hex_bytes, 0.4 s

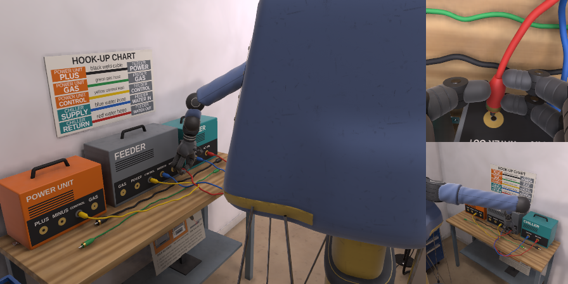R -155 660 1544, -20 97 14, -58 -1 -81, 10, tips 0 -18 158, 15 14 160, -15 15 161. Base. Camera 719, 0 31 95, 100 1 0

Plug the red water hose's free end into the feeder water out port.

7D97F285D8087FC80CFFF800800800800800800800800800800800800
